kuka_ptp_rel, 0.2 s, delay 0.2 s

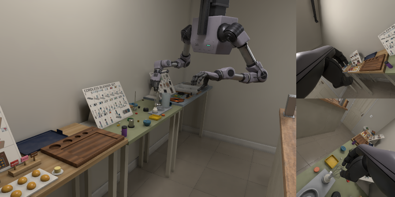R joints -35 33 134 42 -60 -27, 279 -276 997, 0 0 -100, 71 71 0, 14, tips 15 33 124, 22 62 125, 5 61 125, -11 40 66, -27 37 59. L joints -40 17 139 0 -19 5, 370 280 1145, 67 -2 -74, -72 22 -66, 40, tips 15 -19 124, 23 -74 125, 5 -75 125, -13 -75 122, -34 -75 109. Torso joints 648. Base. Camera 1277 1230 1393, -50 -83 -26, -86 51 6

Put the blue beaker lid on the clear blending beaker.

R: PTP_REL {A1 -4.00, A2 3.70, A3 0.48, A4 -5.03, A5 5.87, A6 10.07}
R: GRIP(23.3)
R: SET_thumb({thumb_x 0.0, thumb_y -5.9, thumb_z -0.4})
R: SET_index({index_x 0.3, index_y 5.5, index_z 0.0})
R: SET_middle({middle_x 0.0, middle_y 6.8, middle_z 0.1})
L: PTP_REL {A1 -0.08, A2 0.48, A3 -0.16, A4 -0.77, A5 0.23, A6 1.07}
L: GRIP(40.3)
